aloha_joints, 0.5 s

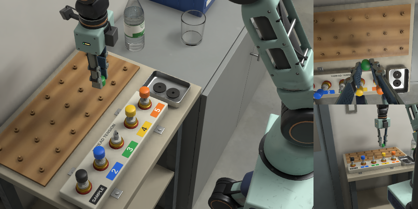R joints -9 24 -15 96 7 61 -11, 531 -28 124, 2 -1 -100, 5 -100 1, 25. Torso joints 310. Camera 115 690 961, 22 -62 -76, -94 -35 1
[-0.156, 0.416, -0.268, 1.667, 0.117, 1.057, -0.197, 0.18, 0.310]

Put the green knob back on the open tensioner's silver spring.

[-0.295, 0.240, -0.179, 1.894, 0.047, 1.002, -0.215, 0.13, 0.310]
